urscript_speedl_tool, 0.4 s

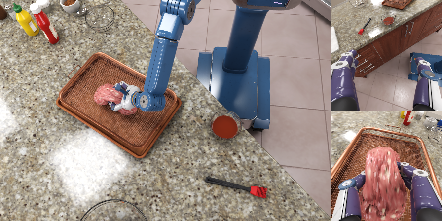R -257 1010 545, -70 57 43, 41 -17 89, 34, tips 0 -32 145, 12 19 147, -12 20 147. L 622 881 485, -76 63 -18, -7 19 98, 126, tips 0 75 145, 12 -74 147, -12 -74 147. Camera 1098, -5 91 42, 100 5 0

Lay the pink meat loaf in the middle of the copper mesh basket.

speedl(in_tool([-0.056, -0.011, 0.048, -0.01, -0.01, 0.03]), a=5) # right
rq_move(218) # right
set_thumb([0.000, 0.003, -0.001]) # right
set_index([0.000, 0.000, 0.000]) # right
set_middle([0.000, 0.000, 0.000]) # right
speedl(in_tool([0.000, 0.000, 0.000, 0.00, 0.00, 0.00]), a=5) # left
rq_move(0) # left
set_thumb([0.000, 0.000, 0.000]) # left
set_index([0.000, 0.000, 0.000]) # left
set_middle([0.000, 0.000, 0.000]) # left
